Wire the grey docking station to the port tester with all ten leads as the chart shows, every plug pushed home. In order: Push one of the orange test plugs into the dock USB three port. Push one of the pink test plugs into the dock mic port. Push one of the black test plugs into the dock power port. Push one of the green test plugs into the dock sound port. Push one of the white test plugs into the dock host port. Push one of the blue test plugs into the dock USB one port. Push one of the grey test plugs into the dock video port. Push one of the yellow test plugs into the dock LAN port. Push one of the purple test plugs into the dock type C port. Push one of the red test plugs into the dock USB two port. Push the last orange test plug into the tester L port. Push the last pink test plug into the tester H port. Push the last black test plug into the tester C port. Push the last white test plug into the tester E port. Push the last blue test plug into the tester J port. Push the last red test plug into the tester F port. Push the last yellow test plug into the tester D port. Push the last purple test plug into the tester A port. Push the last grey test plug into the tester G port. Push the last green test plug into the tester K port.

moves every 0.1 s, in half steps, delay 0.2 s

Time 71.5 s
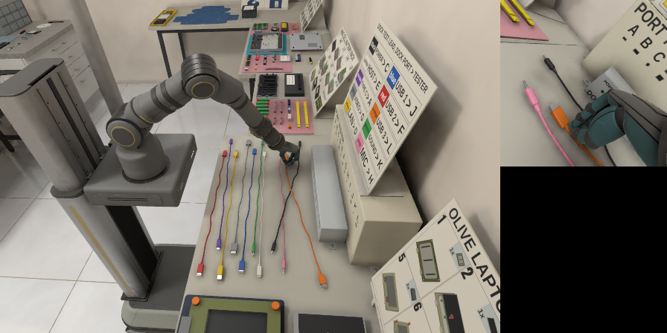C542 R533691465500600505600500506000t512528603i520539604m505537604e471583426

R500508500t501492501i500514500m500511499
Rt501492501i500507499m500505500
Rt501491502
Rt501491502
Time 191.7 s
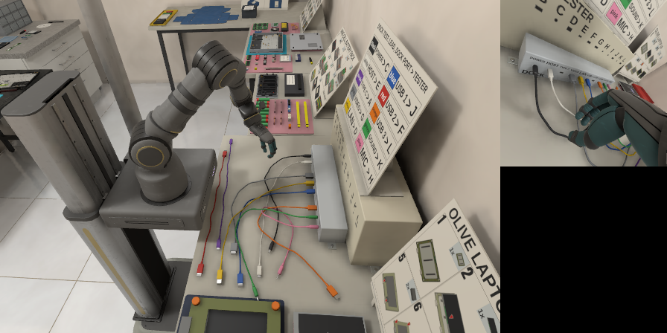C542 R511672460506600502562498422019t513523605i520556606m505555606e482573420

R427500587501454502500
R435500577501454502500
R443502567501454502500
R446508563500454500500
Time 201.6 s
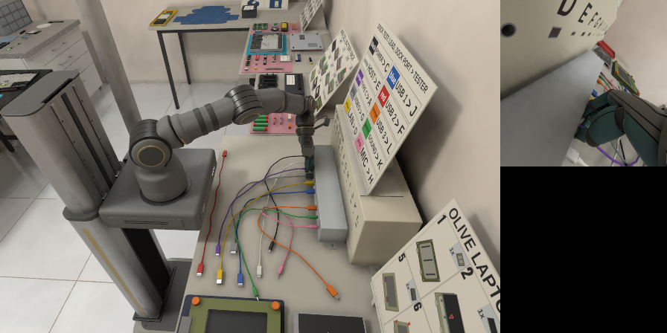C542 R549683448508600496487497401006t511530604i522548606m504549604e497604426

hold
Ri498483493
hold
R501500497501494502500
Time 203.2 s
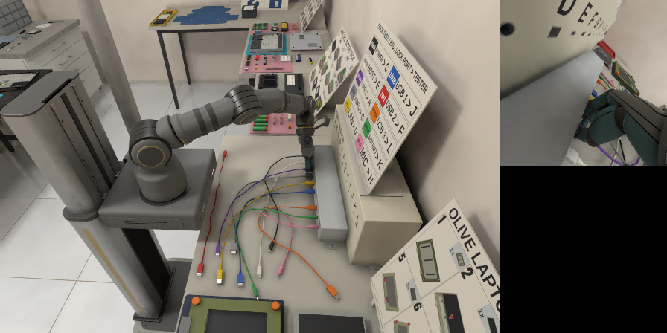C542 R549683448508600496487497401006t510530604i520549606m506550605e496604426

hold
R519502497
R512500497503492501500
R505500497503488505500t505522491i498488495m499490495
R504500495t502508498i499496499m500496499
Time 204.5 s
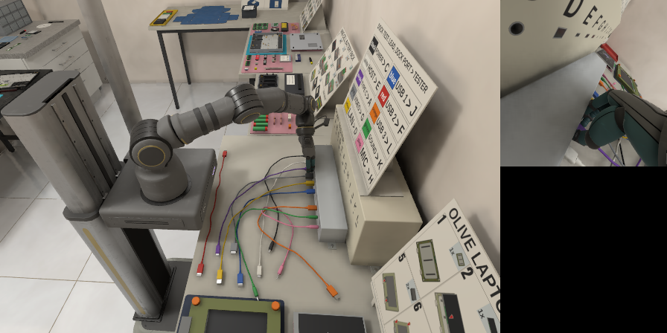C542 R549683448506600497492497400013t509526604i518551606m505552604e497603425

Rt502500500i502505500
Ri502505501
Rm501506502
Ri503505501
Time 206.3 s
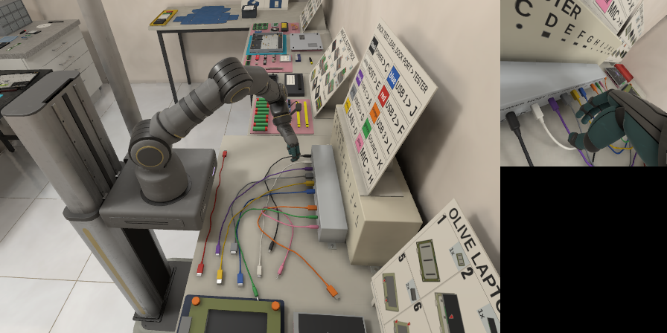C542 R532672454506600500529498404023t512521604i520557605m505557605e489582419

R425498560500454500500
R426498562500454500500
R426498559501454502500
R435498554501458502500
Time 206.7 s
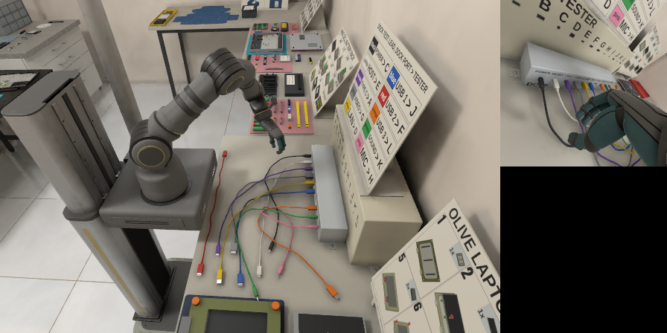C542 R519672465506600502555499416023t512521604i520557605m505557605e485578423

R447498543501466502500
R467498526
R483498511501490502500
hold
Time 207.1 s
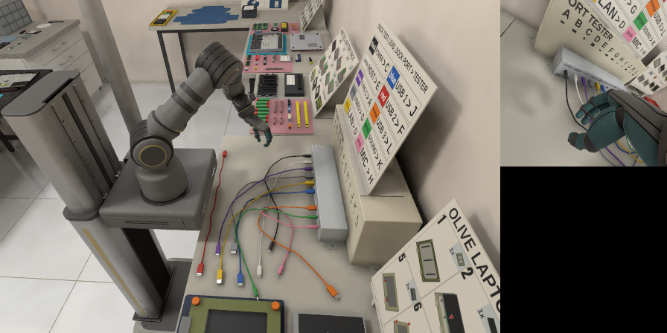C542 R508671474505600503574499433023t512521604i520557605m505557605e482576427

hold
hold
hold
hold
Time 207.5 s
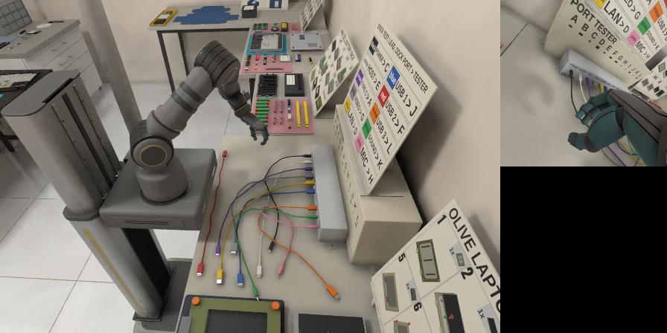C542 R506671476504600504577500436023t512521604i520557605m505557605e482576427

R503500498
hold
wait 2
R501498497
hold
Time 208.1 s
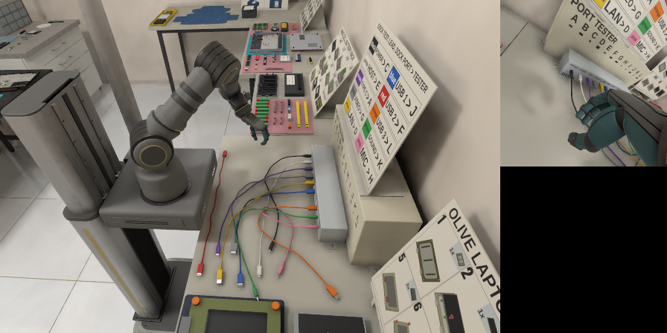C542 R506671476504600504577500436023t512521604i520557605m505557605e482576427

B500499500
B500490500
B501475500
B502460500
B503453500
B503456500
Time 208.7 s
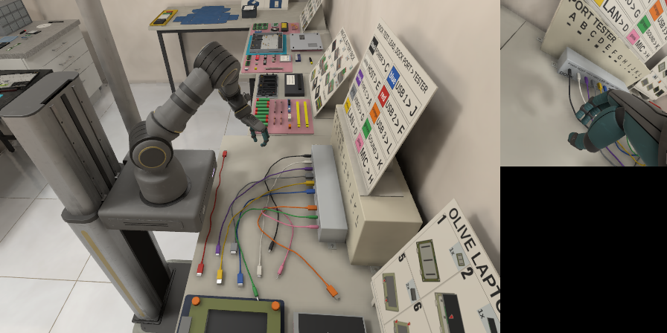C542 R506672472504600504577499436023t512521604i520557605m505557605e481576422

B502468500
B501484500
hold
hold
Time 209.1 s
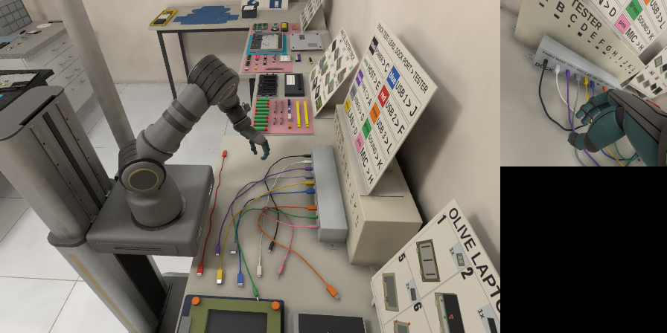C542 R505671454504600504577500436023t512521604i520557605m505557605e481576406

hold
hold
R481498512500490500500
R462498529500478500500
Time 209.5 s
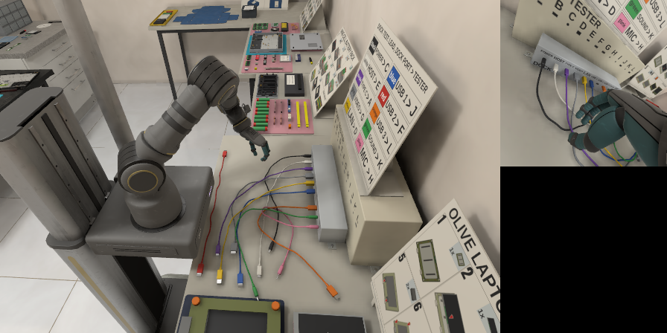C542 R505671454504600504577500436023t512521604i520557605m505557605e481576405

R440498548500468500500
R429498555500462500500
R425500560500460500500
R425500560501458502500
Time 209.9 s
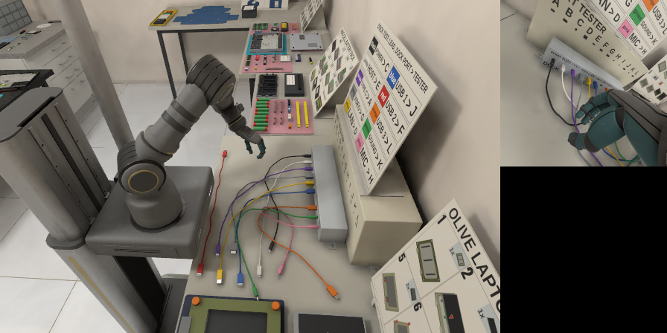C542 R500671458504600504583499444023t512521604i520557605m505557605e480576407

R430502554501458502500
R435506551501458502500
R434518552500462500500
R429532555500466500500
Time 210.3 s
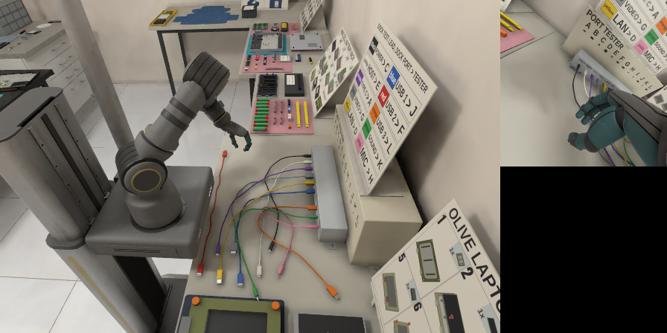C542 R486672469502600505595500469023t512521604i520557605m505557605e476577414

R432542553500470500500
R445544544501476502500
R465532527
hold
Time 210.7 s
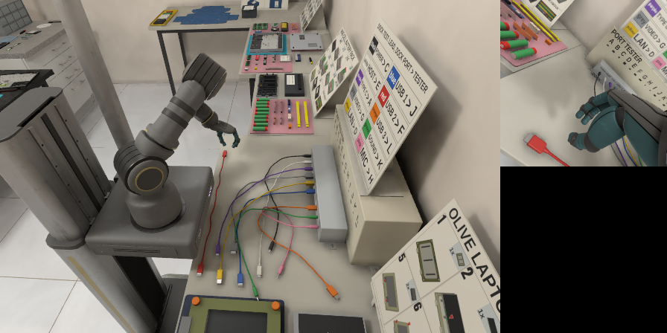C542 R475676478501600504599499486023t512521604i520557605m505557605e474581420

R497502502502498499500
hold
R501498497
R499502498
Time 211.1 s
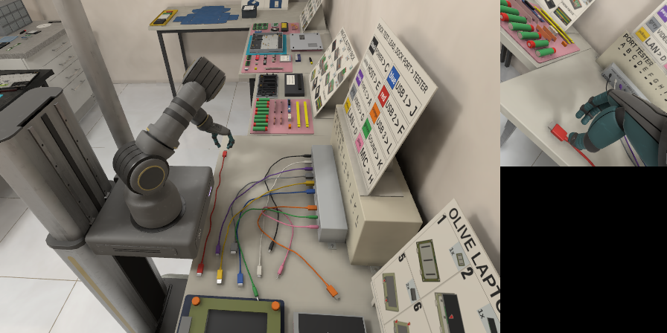C542 R471680481500600505600500493023t512521604i520557605m505557605e473584424

R500522500
R499544503
R499560503
R500558500
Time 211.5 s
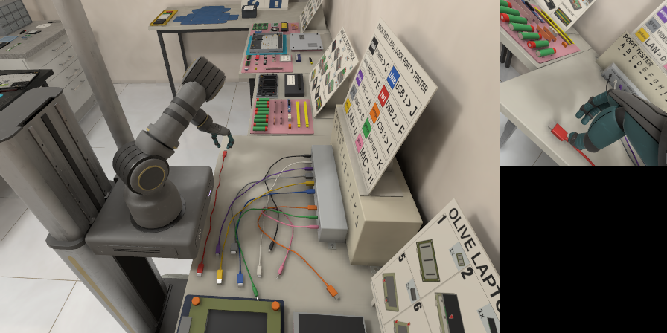C542 R471681481501600505600500493023t512521604i520557605m505557605e473585425

R502540499
hold
hold
Rt500501500i500498500m500498500
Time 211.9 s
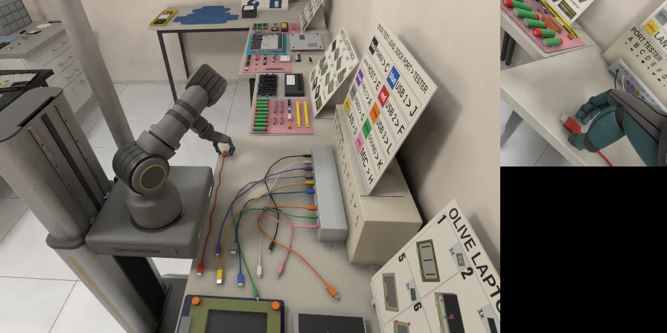C542 R471691482501600505600500493023t512521604i520557605m505557605e473591429

Rt500503500i500496500m500496500
Ri500496500
Rt500504500i500496500m500496500
Ri500496500m500496500
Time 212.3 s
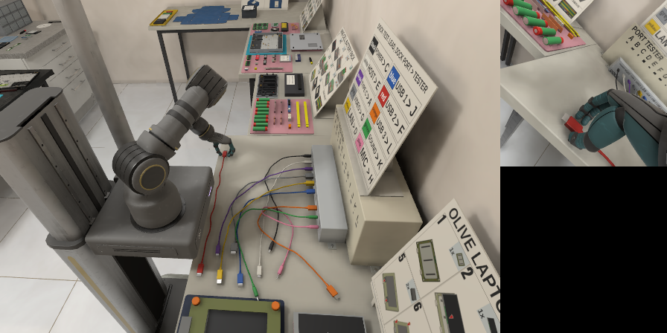C542 R471691482501600505600499493019t512522604i520555605m505554605e473591429

Rt500504500i500496500
Rt500504500i500495500m500496500
Rt500501500i500499500m500501500
Rt501508498i499497499m500498499
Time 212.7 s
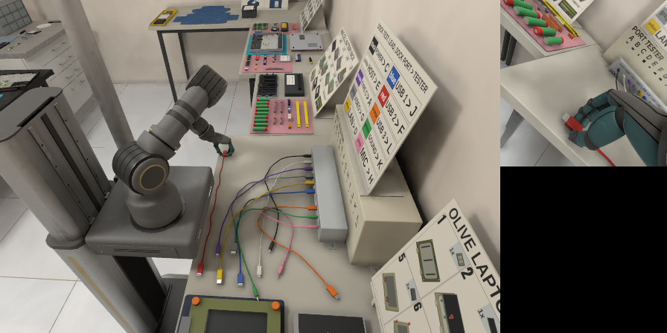C542 R471691482501600505600500493014t512524604i520551605m505551605e473591429

Rt502515495i498494497m500495497
Rt502519493i498492496m500492496
hold
Ri499491497m499492497
hold
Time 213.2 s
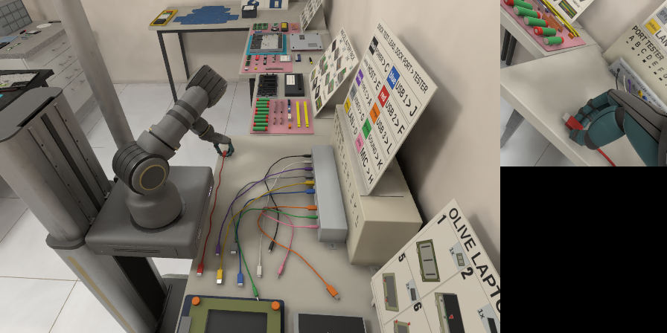C542 R471691482501600505600500493011t513527604i520550605m506550604e473591429

hold
R504474495500510500500
R510450489500522500500
R519440481500532500500e509476477
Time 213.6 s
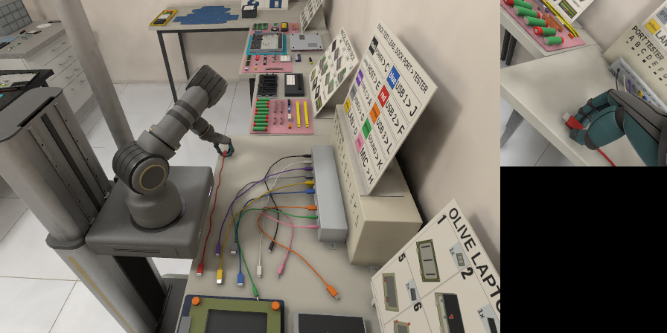C542 R471691482501600505600500493011t513527604i520550605m505550604e473591429

R527450471500538500500e513480475
R536466463498542501500
R545476455498544501500
R550480449500546500500
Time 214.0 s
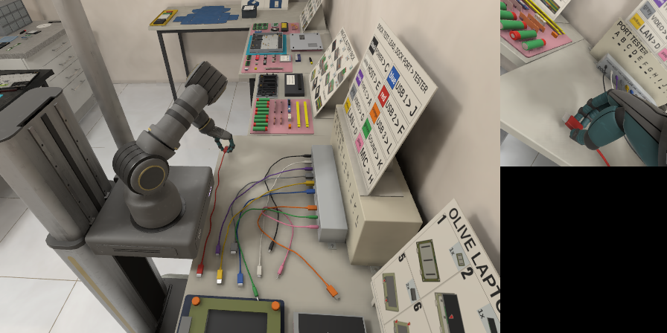C542 R473683480502600505597500477011t513527604i520550605m505550605e474588426

R554482444500546500500
R557482440500546500500
R557482440500546500500
R557484440500546500500
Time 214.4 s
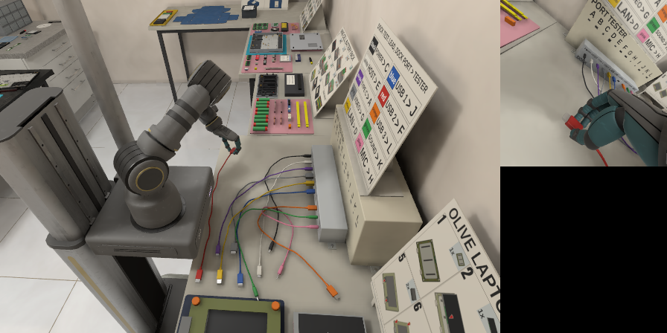C542 R481679472502600505588500452011t513527604i520550605m505550605e477585421

R558484442500546500500
R558484442498546501500
R558484442498546501500
R555486441500546500500
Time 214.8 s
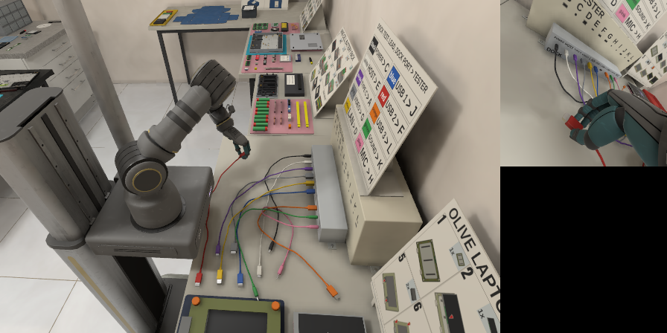C542 R491677462504600504572500430011t513527604i520550605m505550605e480582415

R557488440500546500500
R563490431500546500500
R572492423500544500500
R583492411499542498500
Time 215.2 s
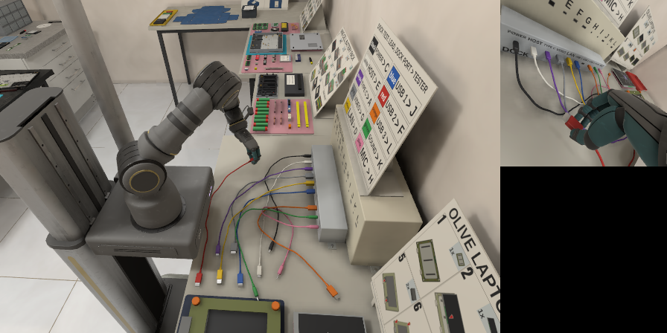C542 R501674452504600503550500413011t513527604i520550605m505550605e483581409

R588496403499540498500
R592498399498540501500
R592502399500540500500
R590504400500538500500t501516495m500491496
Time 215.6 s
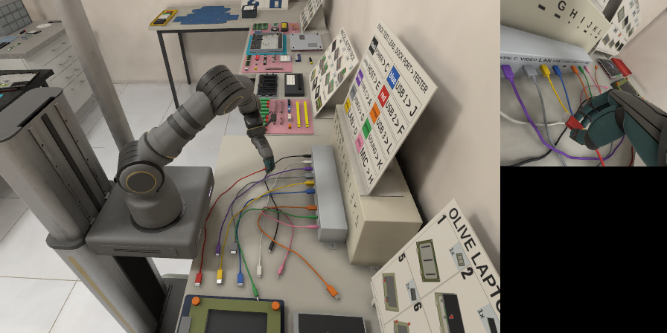C542 R516673435505600501523500403011t513527604i520550605m505550605e487580398

R586506405500536500500
R576516418500532500500
R562528437499524498500
R547542463
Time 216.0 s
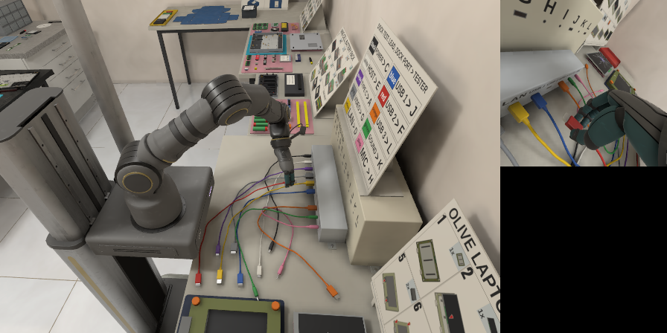C542 R530674421505600500503500400011t513526604i520550605m506550605e490582392

R535548480
R519538493
R508520497500500500500
hold
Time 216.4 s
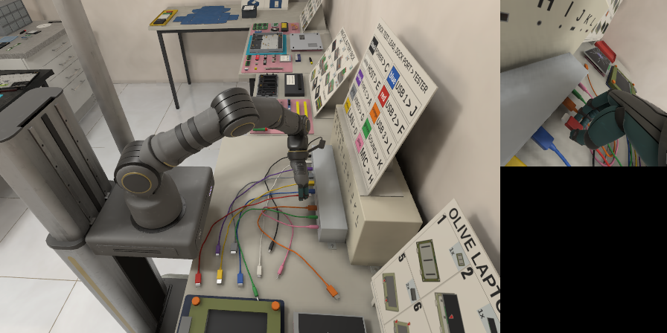C542 R539680412505600499492500400011t512526604i520549605m506550605e494589391

hold
hold
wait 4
R503498501499512498500
R506498501497522499500
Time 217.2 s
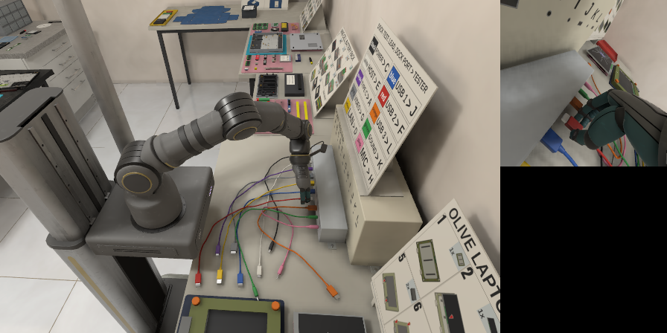C542 R540683412505600499492499400011t512526604i520549605m506550605e495591391

R510498501497520499500
R513500499
R515500498
R513500499
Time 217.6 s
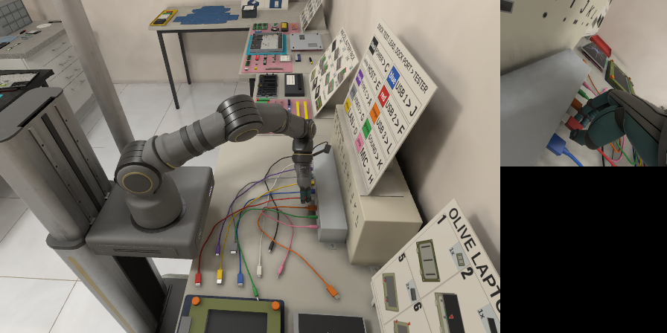C542 R541683413505600497482498402011t512526604i520549605m506550605e495593392

R508498502499498498500t502518494
R506498506499496498500
R506500501499494498500
R505500497501490497500
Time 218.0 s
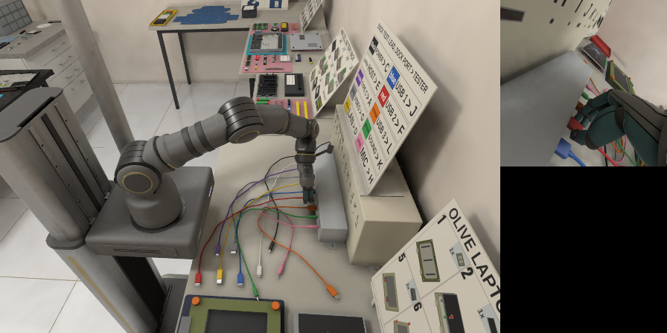C542 R543683413505600497483498402011t512526604i520550605m506550605e496595393

R507500493501488497500
R510500496501488497500
hold
R509500499
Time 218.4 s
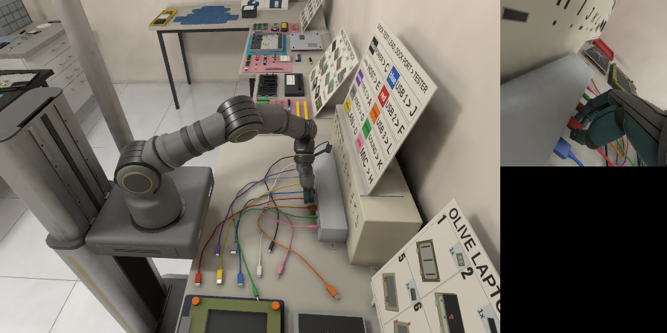C542 R543683412506600497487497401011t512527604i520550605m506550605e496594393

hold
hold
R509498499501502497500t505524490i498487495m499487494
R512498500t505526488i498486494m499486493
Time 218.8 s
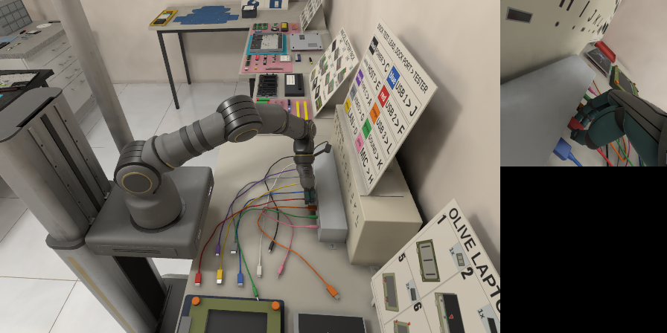C542 R543683412507600497490497401011t511527604i520550605m506550605e495594393

R516498499501504497500
R517500501501504497500
R520500501
R518500503t507526489i496487495
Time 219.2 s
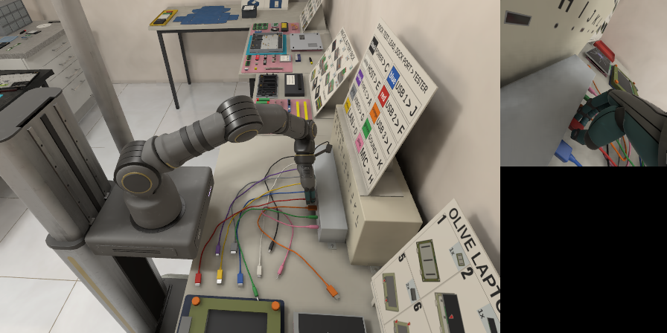C542 R544683412507600496488497401010t511527604i521549605m508550605e496594393

R518500503m496485492
R515500502t509526488
hold
Ri498486494m502486493
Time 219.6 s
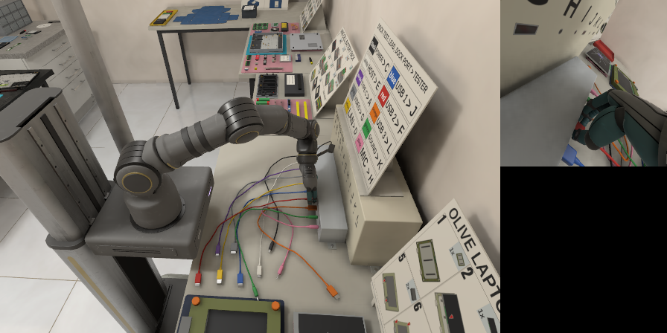C542 R546683412508600496486497401010t509528604i519550605m504550605e496595394

hold
hold
R502500499501494502500
R496500498502490506500
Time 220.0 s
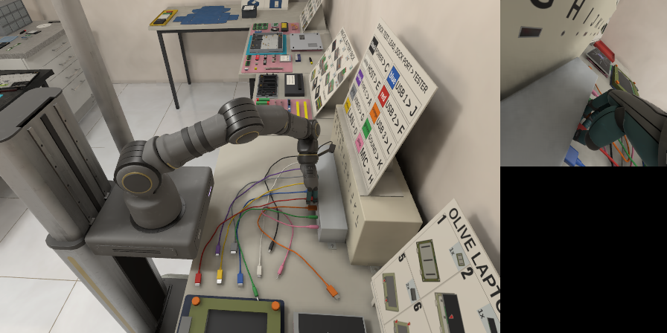C542 R546683412508600496487497401010t509528603i518550605m502550605e496596394

R493498497502490506500
R492498498
hold
hold
